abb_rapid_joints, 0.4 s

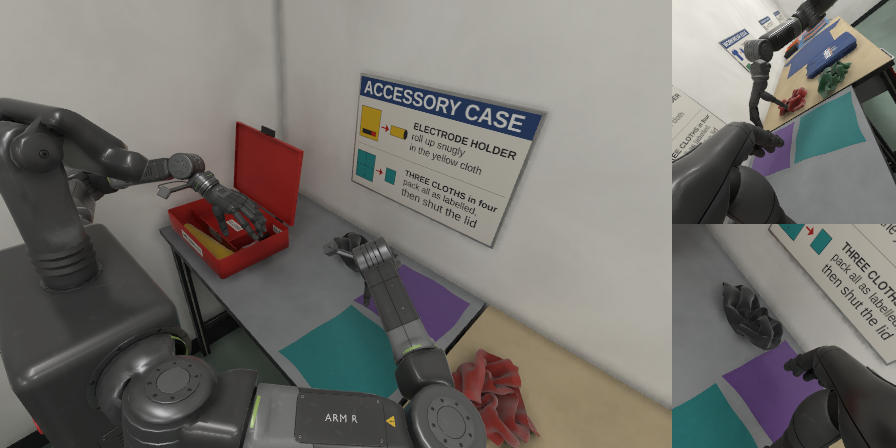R joints 80 50 -73 109 58 -66 40, 536 -167 971, 9 3 -100, 93 34 9, 96, tips 15 -12 123, 21 104 125, 4 107 125, -12 107 122, -27 101 104. L joints 76 75 -61 125 116 -52 -33, 371 167 1042, 14 -28 -95, -23 92 -31, 96, tips 15 12 123, 21 -104 125, 4 -106 126, -13 -107 122, -28 -104 102. Torso joints 275. Base. Camera -5 -482 1559, 64 54 -55, 67 -74 5
T_ROB_R: MoveAbsJ [80.0,50.1,-72.7,108.9,57.8,-65.8,40.3], vmax, fine, tool0;
T_ROB_R: g_MoveTo 96.0;
T_ROB_R: Set_thumb [14.9,-12.5,122.9];
T_ROB_R: Set_index [21.1,104.4,124.7];
T_ROB_R: Set_middle [4.1,106.6,125.4];
T_ROB_R: Set_ring [-12.4,107.1,121.6];
T_ROB_R: Set_little [-27.2,101.3,103.8];
T_ROB_L: MoveAbsJ [75.8,74.8,-61.4,125.5,116.3,-51.7,-32.5], vmax, fine, tool0;
T_ROB_L: g_MoveTo 96.0;
T_ROB_L: Set_thumb [14.6,12.1,122.9];
T_ROB_L: Set_index [20.9,-104.3,124.7];
T_ROB_L: Set_middle [3.9,-106.2,125.5];
T_ROB_L: Set_ring [-12.9,-107.0,121.5];
T_ROB_L: Set_little [-28.5,-104.0,102.4];
Set_torso [274.6];
Set_base [0.0,0.0,0.0];

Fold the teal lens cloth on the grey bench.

T_ROB_R: MoveAbsJ [78.5,53.9,-72.5,112.5,56.9,-66.3,42.6], vmax, fine, tool0;
T_ROB_R: Set_thumb [15.2,-12.5,123.1];
T_ROB_R: Set_index [21.2,106.0,124.0];
T_ROB_R: Set_middle [4.0,106.6,125.5];
T_ROB_R: Set_ring [-12.3,107.4,121.7];
T_ROB_R: Set_little [-27.9,104.6,101.6];
T_ROB_L: MoveAbsJ [77.9,68.8,-65.5,129.2,97.9,-48.9,-10.5], vmax, fine, tool0;
T_ROB_L: Set_thumb [14.7,11.4,123.3];
T_ROB_L: Set_index [20.9,-106.2,124.5];
T_ROB_L: Set_middle [3.9,-105.9,125.4];
T_ROB_L: Set_ring [-12.8,-106.3,121.6];
T_ROB_L: Set_little [-28.5,-104.1,102.3];
Set_base [-0.2,0.1,0.0];
